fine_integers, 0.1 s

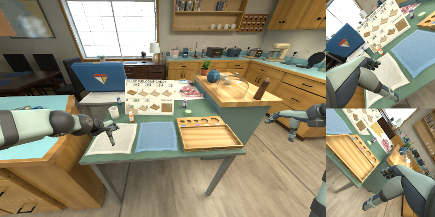R 416 -505 1064, 0 0 -100, 100 0 0, 81, tips 13 -10 103, 18 89 104, 3 90 105, -11 90 102. L 526 193 976, 3 -21 -98, -100 -6 -1, 81, tips 13 10 103, 18 -89 104, 3 -89 105, -11 -90 102. Base. Head -5 34. Camera 142 -9 1386, 82 -7 -57, -9 -100 0
41609,-50513,106371,-22190,-22198,-7,8060,1251,-1033,10330,1776,8897,10428,329,8961,10529,-1056,8988,10219,52643,19315,97577,21833,-20516,2479,8060,1262,1029,10332,1774,-8900,10427,337,-8949,10526,-1055,-9013,10209,0,0,0,-882,5992

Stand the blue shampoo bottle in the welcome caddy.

41619,-50536,106369,-22193,-22214,-9,8060,1251,-1032,10330,1776,8897,10428,329,8961,10529,-1056,8988,10219,52077,20931,98701,21886,-21313,1621,8060,1262,1029,10332,1774,-8900,10427,337,-8949,10526,-1055,-9013,10209,-1,1,0,-882,5992
